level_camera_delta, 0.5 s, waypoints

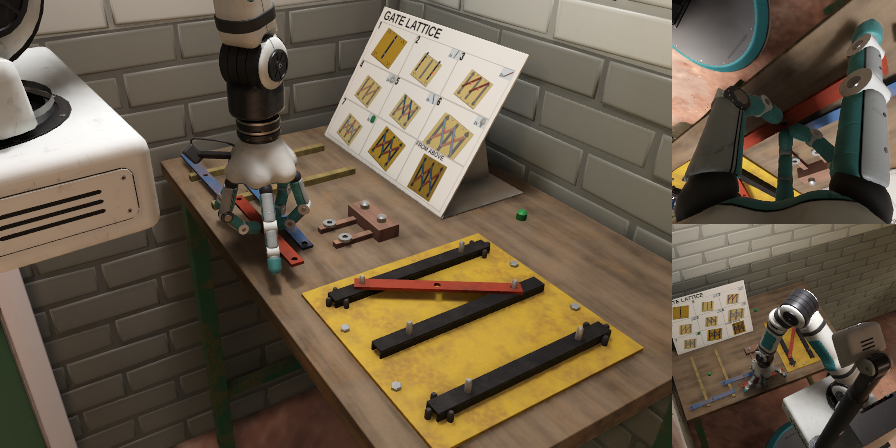R -105 479 781, 0 100 0, 87 0 50, 16, tips 0 -16 132, 101 -33 139, 7 14 131, -8 14 132, -102 -33 139. Base. Camera 512, 0 52 86, 100 0 0

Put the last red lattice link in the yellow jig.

R580460440500471500485t500511491i500500501m499490494r502489494l508503505 B500500500
